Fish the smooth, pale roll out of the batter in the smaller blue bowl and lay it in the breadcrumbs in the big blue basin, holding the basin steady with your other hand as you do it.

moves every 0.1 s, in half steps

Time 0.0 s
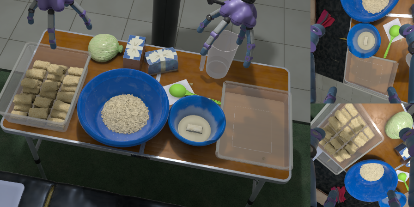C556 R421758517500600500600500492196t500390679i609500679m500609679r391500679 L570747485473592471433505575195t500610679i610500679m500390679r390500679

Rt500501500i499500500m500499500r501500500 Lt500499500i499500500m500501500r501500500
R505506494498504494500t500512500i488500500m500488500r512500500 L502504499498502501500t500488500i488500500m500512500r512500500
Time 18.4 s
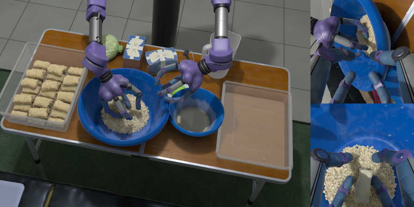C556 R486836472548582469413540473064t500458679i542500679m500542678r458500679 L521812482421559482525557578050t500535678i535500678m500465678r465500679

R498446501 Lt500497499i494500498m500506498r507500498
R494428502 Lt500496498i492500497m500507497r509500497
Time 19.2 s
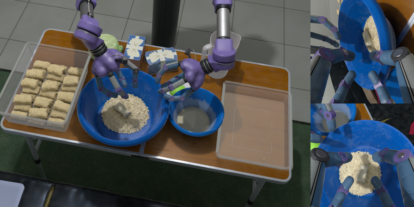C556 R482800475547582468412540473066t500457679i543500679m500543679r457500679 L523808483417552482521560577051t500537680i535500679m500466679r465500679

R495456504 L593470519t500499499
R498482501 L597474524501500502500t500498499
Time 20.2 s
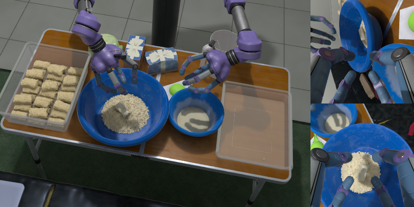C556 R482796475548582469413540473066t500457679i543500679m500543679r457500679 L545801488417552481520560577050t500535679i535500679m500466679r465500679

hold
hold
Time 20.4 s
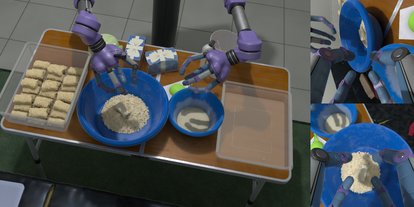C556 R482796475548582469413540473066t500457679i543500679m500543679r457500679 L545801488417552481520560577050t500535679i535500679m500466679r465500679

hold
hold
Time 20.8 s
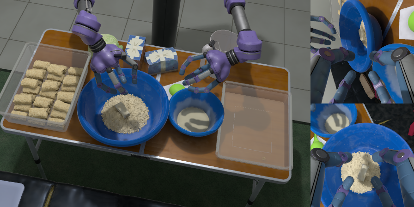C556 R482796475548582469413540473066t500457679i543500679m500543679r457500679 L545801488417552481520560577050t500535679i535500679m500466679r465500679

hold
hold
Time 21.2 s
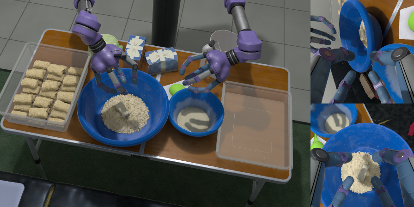C556 R482796475548582469413540473066t500457679i543500679m500543679r457500679 L545801488417552481520560577050t500535679i535500679m500466679r465500679

hold
hold
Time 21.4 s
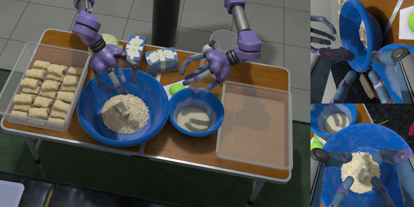C556 R482796475548582469413540473066t500457679i543500679m500543679r457500679 L545801488417552481520560577050t500535679i535500679m500466679r465500679

hold
hold
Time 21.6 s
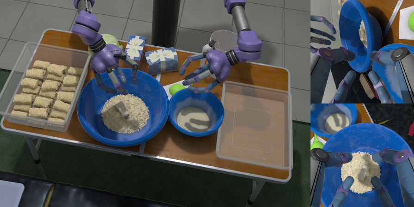C556 R482796475548582469413540473066t500457679i543500679m500543679r457500679 L545801488417552481520560577050t500535679i535500679m500466679r465500679

hold
hold
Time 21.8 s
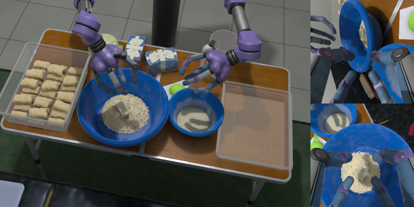C556 R482796475548582469413540473066t500457679i543500679m500543679r457500679 L545801488417552481520560577050t500535679i535500679m500466679r465500679

hold
hold
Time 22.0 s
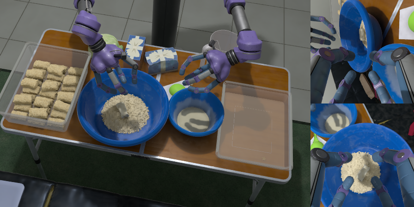C556 R482796475548582469413540473066t500457679i543500679m500543679r457500679 L545801488417552481520560577050t500535679i535500679m500466679r465500679

hold
hold
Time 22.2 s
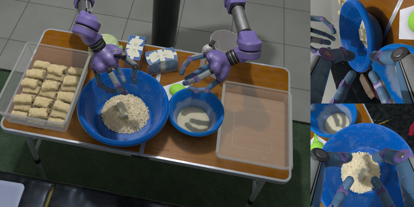C556 R482796475548582469413540473066t500457679i543500679m500543679r457500679 L545801488417552481520560577050t500535679i535500679m500466679r465500679

hold
hold
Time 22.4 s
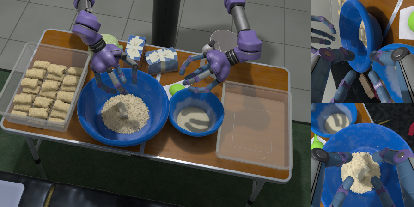C556 R482796475548582469413540473066t500457679i543500679m500543679r457500679 L545801488417552481520560577050t500535679i535500679m500466679r465500679

hold
hold
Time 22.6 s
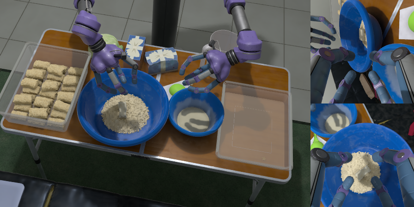C556 R482796475548582469413540473066t500457679i543500679m500543679r457500679 L545801488417552481520560577050t500535679i535500679m500466679r465500679

hold
hold
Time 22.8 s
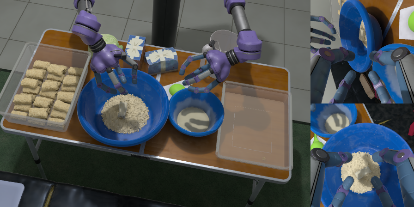C556 R482796475548582469413540473066t500457679i543500679m500543679r457500679 L545801488417552481520560577050t500535679i535500679m500466679r465500679

hold
hold
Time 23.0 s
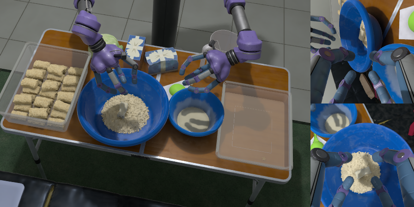C556 R482796475548582469413540473066t500457679i543500679m500543679r457500679 L545801488417552481520560577050t500535679i535500679m500466679r465500679

hold
hold
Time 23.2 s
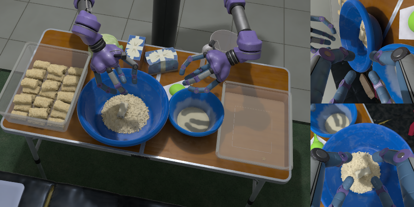C556 R482796475548582469413540473066t500457679i543500679m500543679r457500679 L545801488417552481520560577050t500535679i535500679m500466679r465500679

hold
hold
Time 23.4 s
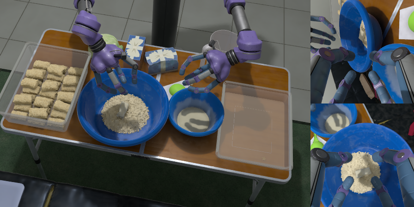C556 R482796475548582469413540473066t500457679i543500679m500543679r457500679 L545801488417552481520560577050t500535679i535500679m500466679r465500679

hold
hold
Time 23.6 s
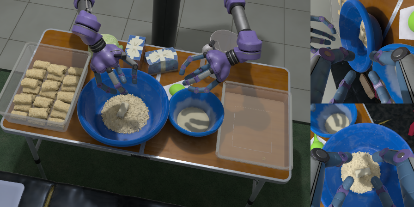C556 R482796475548582469413540473066t500457679i543500679m500543679r457500679 L545801488417552481520560577050t500535679i535500679m500466679r465500679

hold
hold
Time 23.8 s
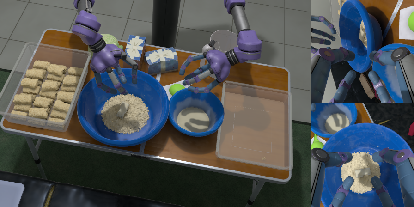C556 R482796475548582469413540473066t500457679i543500679m500543679r457500679 L545801488417552481520560577050t500535679i535500679m500466679r465500679

hold
hold
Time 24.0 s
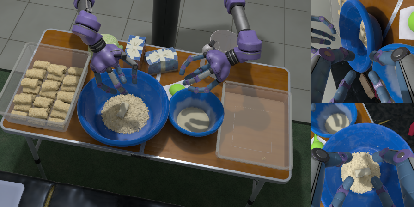C556 R482796475548582469413540473066t500457679i543500679m500543679r457500679 L545801488417552481520560577050t500535679i535500679m500466679r465500679

hold
hold
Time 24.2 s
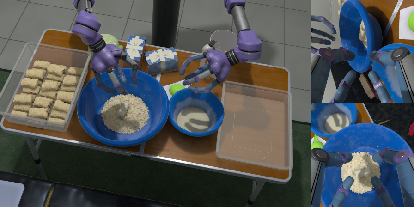C556 R482796475548582469413540473066t500457679i543500679m500543679r457500679 L545801488417552481520560577050t500535679i535500679m500466679r465500679

hold
hold
